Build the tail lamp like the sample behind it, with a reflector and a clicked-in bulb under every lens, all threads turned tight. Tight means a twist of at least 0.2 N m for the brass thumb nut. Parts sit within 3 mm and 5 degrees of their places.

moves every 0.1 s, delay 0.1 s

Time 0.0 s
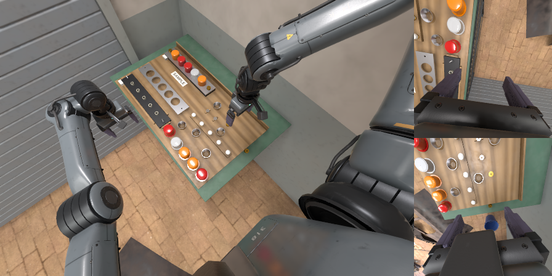C569 R532642329500600500577500564094e589523322 L414650321500600500423500436094e436596245 E460569

hold
L499500500
L496501499
L491503498502501501500
L486505498503501502500
L481507496503502503500
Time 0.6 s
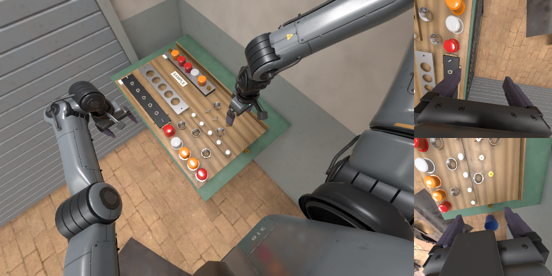C569 R532642329500600500577500564094e589523322 L412651320499600501423500437094e435596244 E460569

L475508495504503503500e486506489
L472511493504504504500e483507486
L469513490505505505500e483511483
L469515488505507505500e482514480
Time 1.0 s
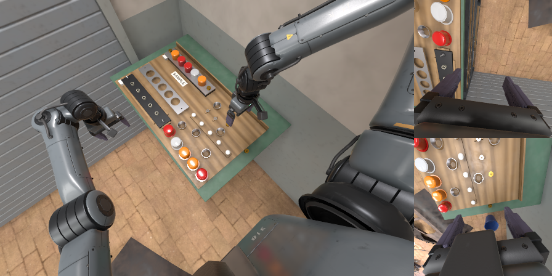C569 R532642329500600500577500564094e588523322 L401655318494600507420500440094e430600240 E460569

L468516486505510505500e480513477
L470519483504513506500e478513473
L474523478503515506500e478514470
L479527474502518505500e478513467
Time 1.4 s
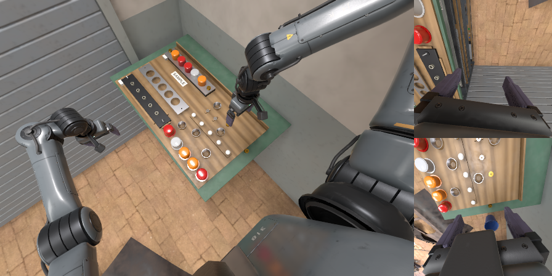C569 R532642329500600500577500564094e589523322 L387662312488598515412496453094e421605229 E460569

L484527471501522504500e477510465
L487513478500528506500e477500469
L490494491500533509500e477489477
L497479506501537512500e479482486
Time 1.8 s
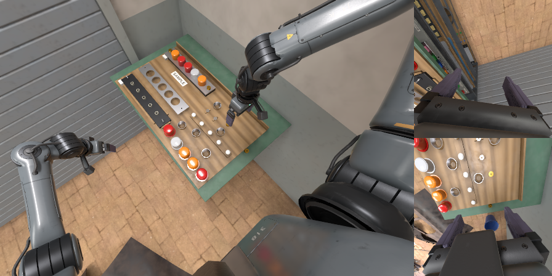C569 R532642328500600500577500564094e589523322 L380672300486597521402489486094e411609215 E460569

L510474514500541516500e483480492
L522475517498542518500e487479496
L529481513496542518500e488479497
L532490504494542516500e488479495
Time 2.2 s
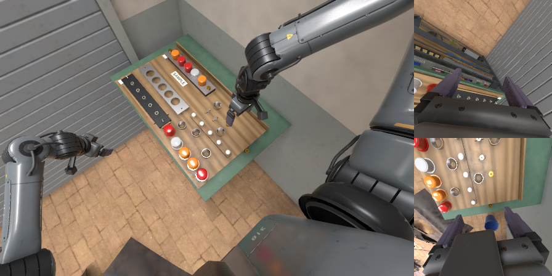C569 R532642329500600500577500564094e589523322 L383662305480593531417467544094e403601210 E460569

L535500494492542514500e488479493
L536507485491541512500e489480492
L535514476489539510500e490482491
L533518469488537508500e491482492
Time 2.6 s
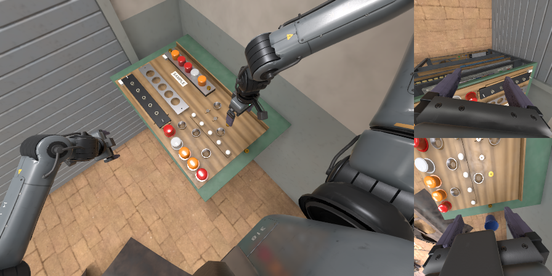C569 R532642329500600500577500564094e589523322 L399661303480592534470461587094e398591207 E460569

L531521462488535506500e491482491
L528522456488533504500e492484490
L525521452487530503500e493486490
L522519452488527501500e494486491
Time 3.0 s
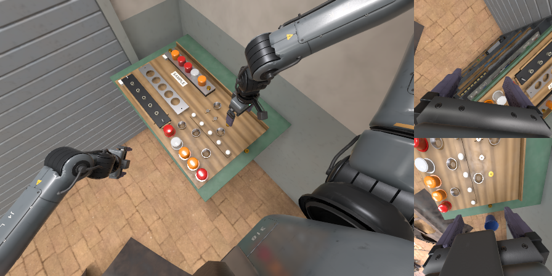C569 R532642329500600500577500564094e589523322 L413670286487596526525478594094e394584203 E460569

L519518453488524499500e494487491
L516515453489521499500e496489493
L515512457490518498500e497491494
L512509462492515497500e497491493
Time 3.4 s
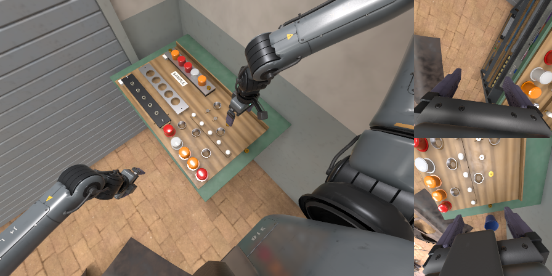C569 R532641329500600500577500564094e589523322 L421678265494599512559494580094e391578199 E460569

L510507468493512497500e498494495
L508505474494509498500e498496496
L506503482496506499500e499497498
L503502490498504499500e499497498
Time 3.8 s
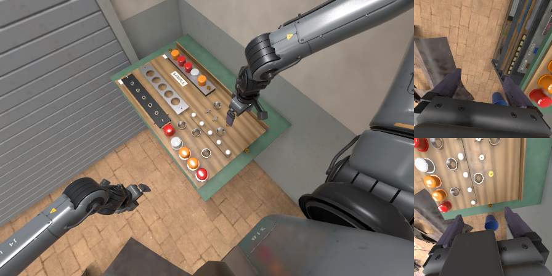C569 R532642329500600500577500564094e589523322 L426681250499600502574499568094e390575196 E460569

L501501497e500500499
hold
L500500500
hold
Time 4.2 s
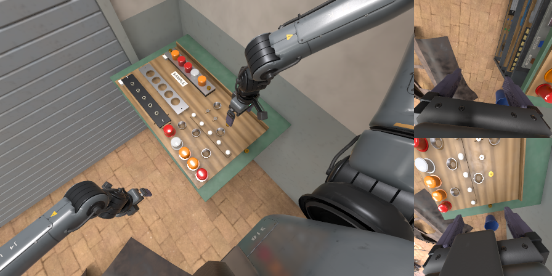C569 R532642329500600500577500564094e588523322 L427682247500600500576500565094e390575196 E460569

hold
B500501496
B500502489
B500503481
B500505473
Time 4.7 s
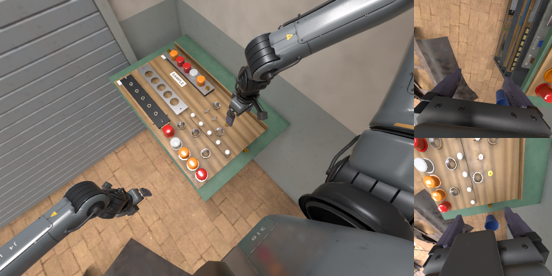C569 R533642329500600500577500563094e589523322 L427682248500600500576500565094e390575196 E460569

B500507465
B500508457
B500510450
B500511444
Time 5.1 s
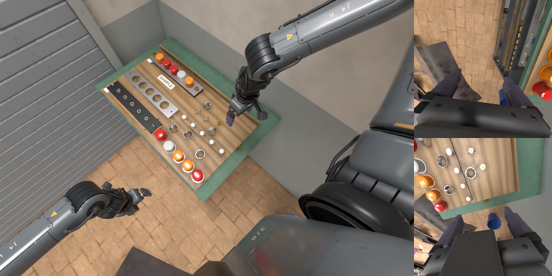C569 R533642325500600500578500563094e590524318 L427682246500600500577500564094e389576195 E460569

B500512438
B500512433
B500513429
B500514426
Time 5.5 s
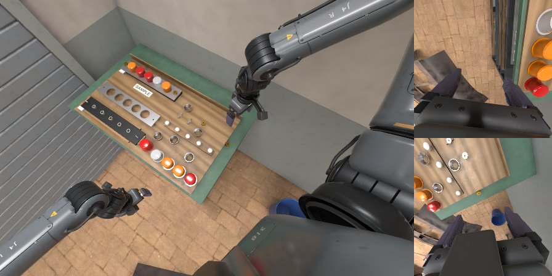C568 R536642331500600500579500561094e592524323 L428682253500600500578500563094e390575203 E460569

B500515424
B501515422
B501515420
B501515420
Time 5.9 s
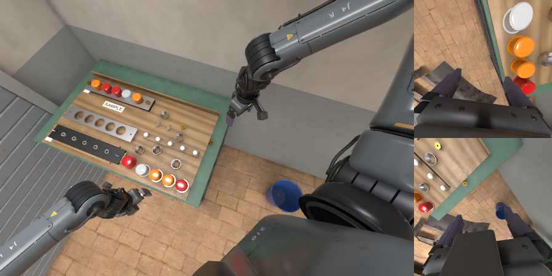C569 R539639322500600500578500562094e595521315 L432679243500600500577500563094e394573192 E460569

B500515421
B500515423
B500514425
B500513428
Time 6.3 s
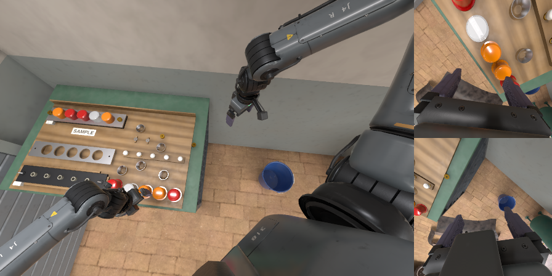C569 R536643325500600500578500563094e593524318 L430683245500600500577500564094e392576194 E460569

B500513432
B501512437
B501511443
B500509450
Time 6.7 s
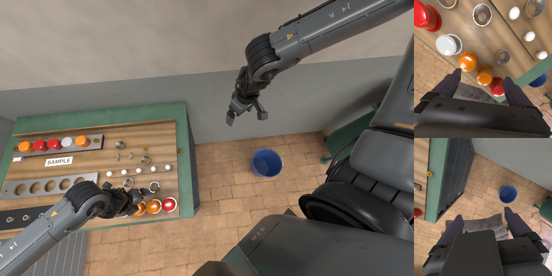C569 R538644326500600500578500562094e594526319 L431684247500600500578500563094e392578197 E460569

B500508456
B500507463
B500506471
B500504479
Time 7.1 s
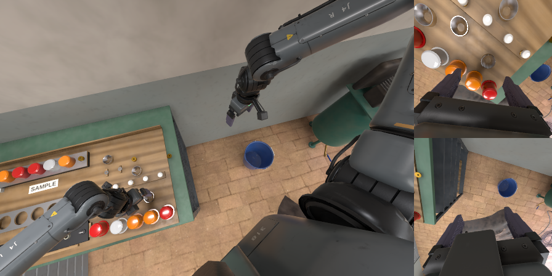C569 R534641329500600500578500563094e591522322 L428681249500600500577500564094e390574198 E460569

B500502487
hold
hold
hold
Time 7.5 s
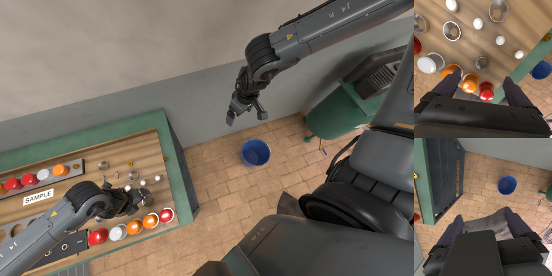C568 R533641330500600500577500564094e589522323 L428681248500600500576500565094e391574196 E460569

R500502500 L500502500
R500509500e500509500 L500509500e500509500
R500516500e501517499 L500516500e500516500
R501518499e501519499 L501518499e500519500
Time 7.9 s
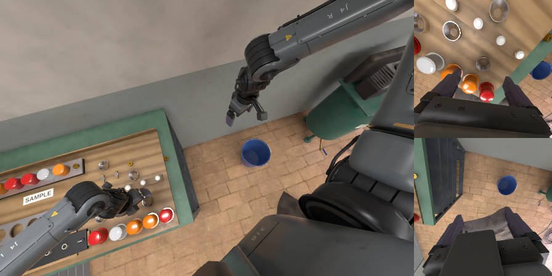C568 R533642330500600500577500564094e589523323 L428682248500600500576500565094e391575196 E460569

R500513500e501514499 L500513500e500514500
R499506501 L500507501e500507500
hold
R500500500
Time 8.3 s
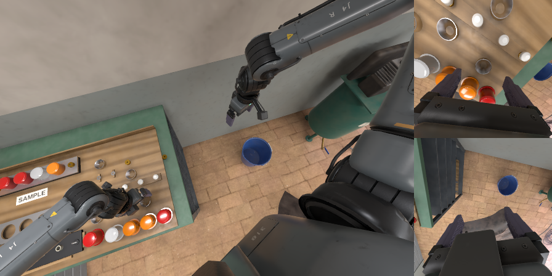C569 R532642326500600500577500564094e589524320 L428683244500600500576500565094e391576192 E460569

L500500499
L500500499
E501500
E512499
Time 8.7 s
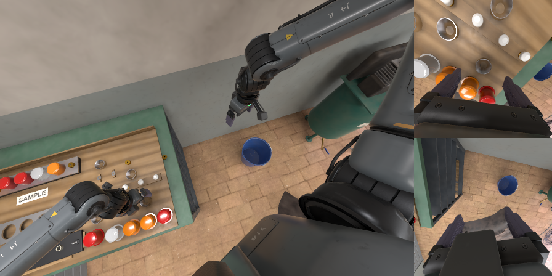C569 R532643326500600500577500564094e589524320 L428683244500600500576500565094e391576192 E460569

E533497
E562495
E591493
E618491
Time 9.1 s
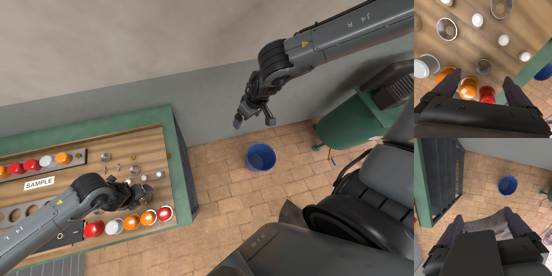C568 R539641328500600500582500557094e594522318 L427681256500600500581500559094e386574207 E467568

E639489
E653487
E660487
E659487
